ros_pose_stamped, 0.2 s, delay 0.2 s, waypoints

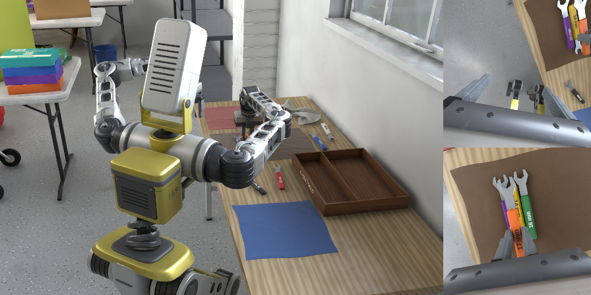R 590 0 61, 15 12 -98, 62 -79 0, 20. L 439 187 197, 0 0 -100, 0 -100 0, 110. Base. Camera -884 -681 866, 78 42 -47, 48 -88 0
right_pose: {position: {x: 0.5905, y: 0.0004, z: 0.0611}, orientation: {x: -0.941, y: -0.324, z: -0.094, w: 0.034}}
right_gripper: {position: 0.0200}
left_pose: {position: {x: 0.4389, y: 0.1874, z: 0.1967}, orientation: {x: -1.000, y: 0.000, z: 0.000, w: 0.000}}
left_gripper: {position: 0.1100}
base: {forward: 0.0000, left: 0.0000, turn_left: 0.000}

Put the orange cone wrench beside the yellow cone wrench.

right_pose: {position: {x: 0.6024, y: 0.0289, z: 0.0385}, orientation: {x: -0.937, y: -0.332, z: -0.099, w: 0.034}}
right_gripper: {position: 0.0000}
left_pose: {position: {x: 0.4385, y: 0.1883, z: 0.1968}, orientation: {x: -1.000, y: 0.000, z: 0.000, w: 0.000}}
